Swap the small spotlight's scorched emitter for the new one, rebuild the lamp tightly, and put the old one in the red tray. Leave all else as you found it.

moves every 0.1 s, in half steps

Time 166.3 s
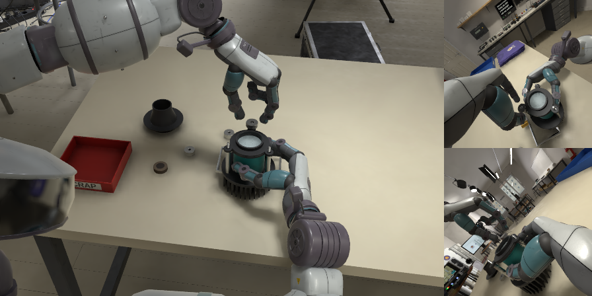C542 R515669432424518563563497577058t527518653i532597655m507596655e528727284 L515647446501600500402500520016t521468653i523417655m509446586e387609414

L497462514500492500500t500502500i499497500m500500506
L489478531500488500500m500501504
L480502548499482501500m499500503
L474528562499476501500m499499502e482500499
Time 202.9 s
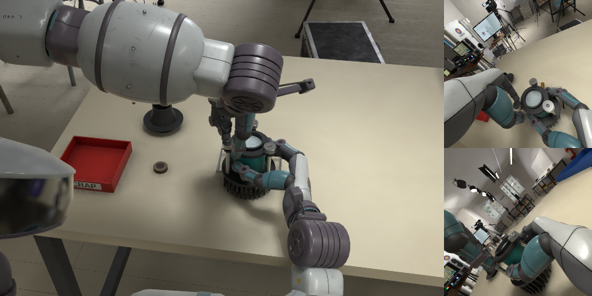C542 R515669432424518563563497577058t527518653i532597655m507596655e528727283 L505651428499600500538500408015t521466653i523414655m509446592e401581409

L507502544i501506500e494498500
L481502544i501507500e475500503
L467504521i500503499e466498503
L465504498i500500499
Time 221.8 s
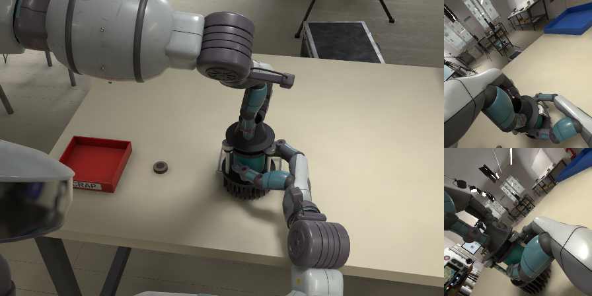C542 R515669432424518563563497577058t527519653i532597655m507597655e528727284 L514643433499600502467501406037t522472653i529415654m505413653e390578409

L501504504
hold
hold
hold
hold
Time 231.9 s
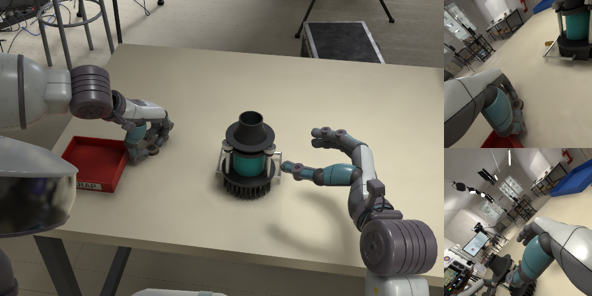C542 R538647413424519562563499578084t521506654i530610655m506610655e552716275 L457685459501600500439501421015t524467634i526418635m508445593e334608400

Lt501498497i501504497m501501496
Lm500500496
L500500497t500495499i500505499m500500496
Lm500500496
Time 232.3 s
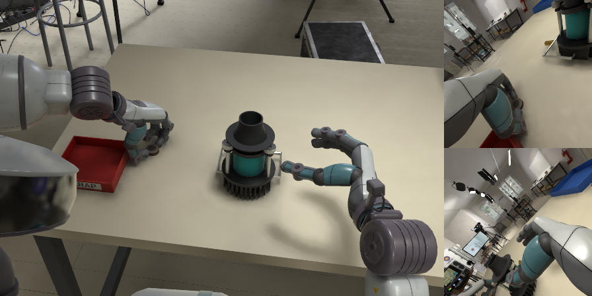C542 R538647413424519562563499578084t521506654i530610655m506610655e552716275 L457685459501600500439500421013t524466632i526419634m509445587e334608400

Lm500500496
Lm500500496
hold
L499498501m500500496
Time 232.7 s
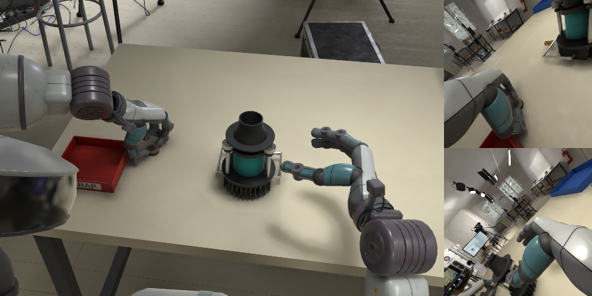C542 R538647413424519562563499578084t521506654i530610655m506610655e552716275 L457685459500600500439500421013t524466633i526419634m509445583e334608400

L499490501
L499476501
L499462499m500499498
L489452494e486472491
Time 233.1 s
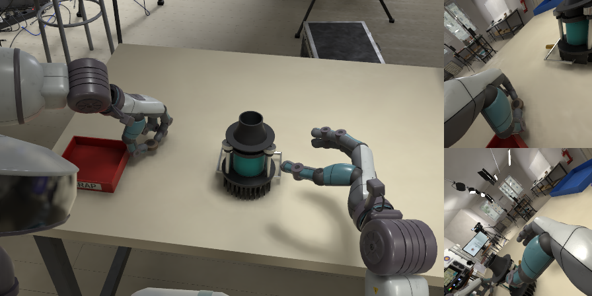C542 R538647413424519562563499578084t521506654i530610655m506610655e552716275 L457680459501600500439501421013t524466633i526419635m509445579e333606400

L473446490e470464481
L449444483
L429448474
L411468467
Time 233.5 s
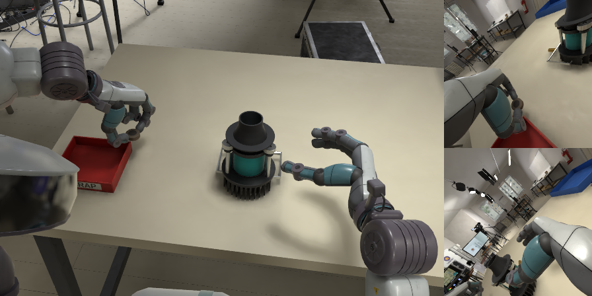C542 R538647413424519562563499578084t521506654i530610655m506610655e552716274 L446670455500600501439501421014t524466633i526419635m509444579e324600394

L403484464e411494436
L404506466e421500437
L418522469
L441538477
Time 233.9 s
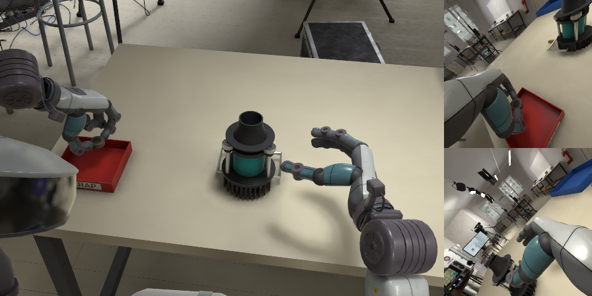C542 R538647413424519562563499578084t521506654i530610655m506610655e552716275 L428671448501600501439501421014t524466633i526419635m509444579e308601382

L466554489
L486556497
L497552500
L500538500t500498499i500503499e504512504
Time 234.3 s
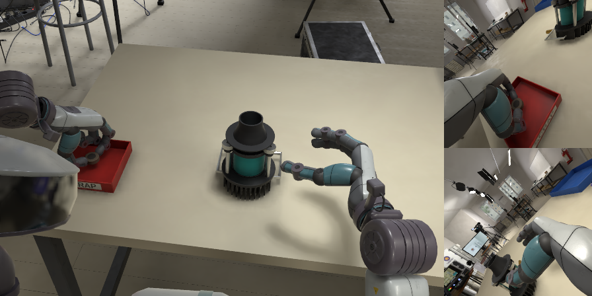C542 R538647413424519562563499578084t521506654i530610655m506610655e552716275 L425682447500600500439500421014t524466633i526419635m509444579e305606379

L500526497t499500500i500501500
L500512500t500501500i500499500
L500506500
Lt500501500i500499500
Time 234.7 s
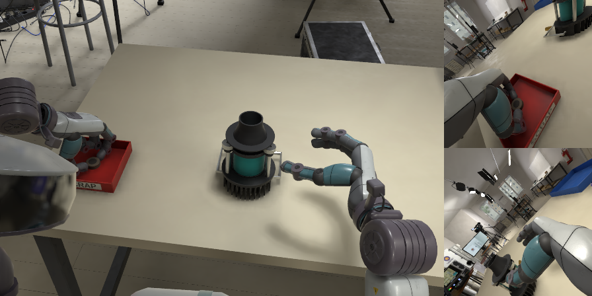C542 R538647413424519562563499578084t521506654i530610655m506610655e551716274 L425684447500600500439500421016t524467633i526417635m509444579e305607380

Lt500502500i500499500
Lt500506501i499495499m500500501
Lt500508500i499492500m500501506
Lt500505500m500502509
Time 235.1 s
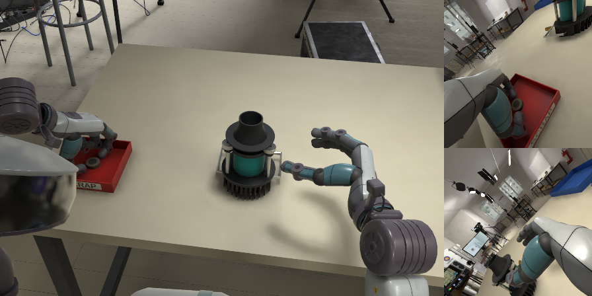C542 R538647413424519562563499578084t521506654i530610655m506610655e552716274 L425684447500600500439500421025t524474634i525411635m509445582e305607380

Lm500502509
L500498500m500500507
L500482500m500499505
L500464500
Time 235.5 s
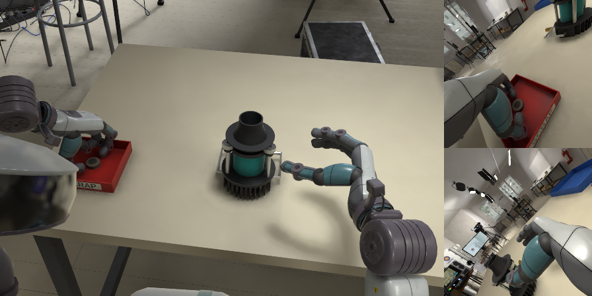C542 R538647413424519562563499578084t521506654i530610655m506610655e552716274 L425682447500600500439500421027t524475633i525409635m509446592e305607380

L500442500
L500430500t500502500i500498500m500500501e497462494
L500414500t497505506i498495506
L500406500t496508512i498494511
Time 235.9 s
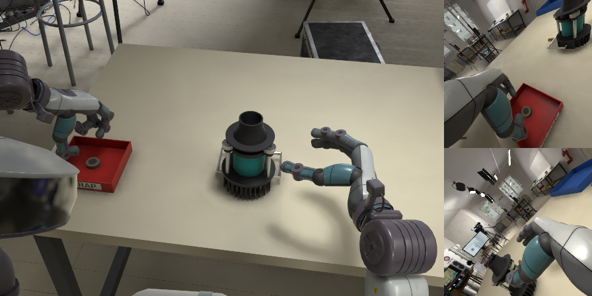C542 R538647413424519562563499578084t521506654i530610655m506610655e552717275 L425667447500600500439501421033t522478637i523405639m509446593e304601378

L500406500t497509516i497491516
L500418500t500507512e499464493
L500434500e500468494
L500450500e503476497
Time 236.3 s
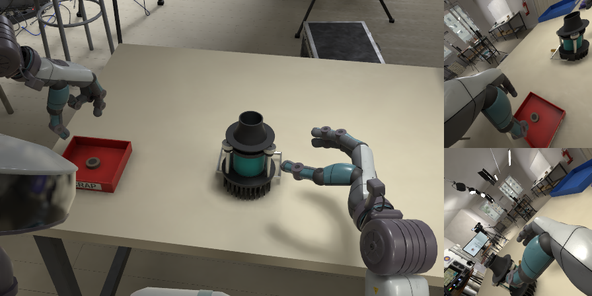C542 R538647413424519562563499578084t521506654i530610655m506610655e551716274 L425651447500600500439500421045t522487652i521397653m509446593e304594377

L500476500e501488499
Lt500501500
hold
Li500499500
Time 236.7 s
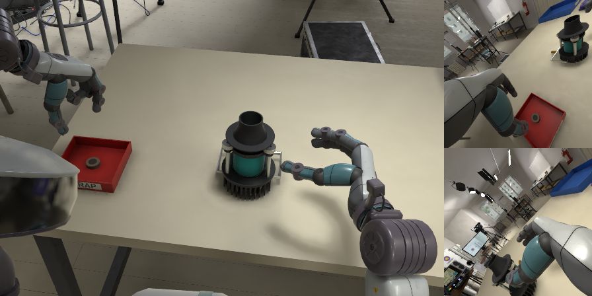C542 R538647413424519562563499578084t521506654i530610655m506610655e552716275 L425649447500600500439500421045t521487652i521397653m509446593e304592377

hold
hold
hold
hold
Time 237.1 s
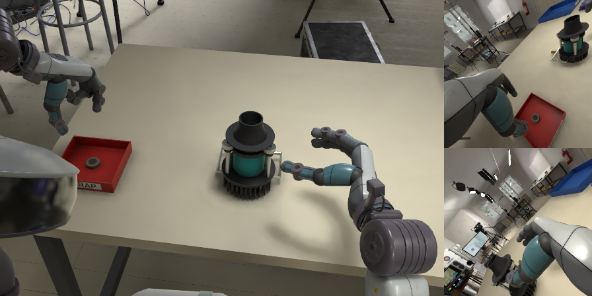C542 R538647413424519562563499578084t521506654i530610655m506610655e552716275 L425649447500600500439500421046t521488652i521397653m509446593e304592377

hold
hold
hold
hold
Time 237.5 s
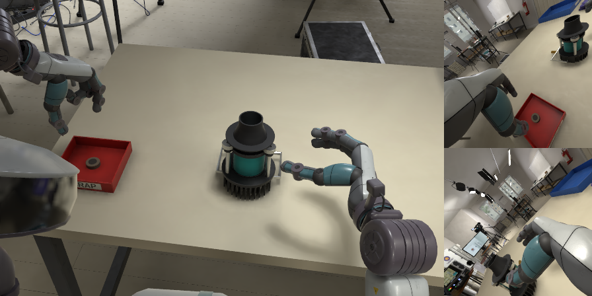C542 R538647413424519562563499578084t521506654i530610655m506610655e552716275 L425649447500600500439500421046t521488652i521397653m509446593e304592377

done
